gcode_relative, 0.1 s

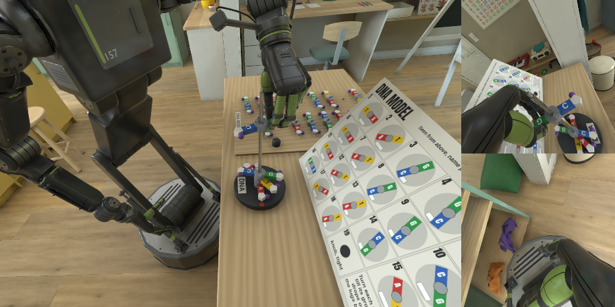R 121 -144 545, 10 87 -48, 43 -47 -77, 96, tips 15 -12 123, 21 106 124, 4 106 125, -13 107 122, -28 104 102. L 490 11 1036, -4 -8 -100, -78 62 -2, 11, tips 15 -35 124, 24 -61 125, 6 -61 125, -10 -43 56, -22 -42 51. Base. Camera 620 -331 1307, -41 57 -71, 85 52 -8

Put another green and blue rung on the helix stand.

T2 G91 G1 X0.2 Y0.1 Z-20.4 A0.0 B-0.2 C-0.4 S0.0
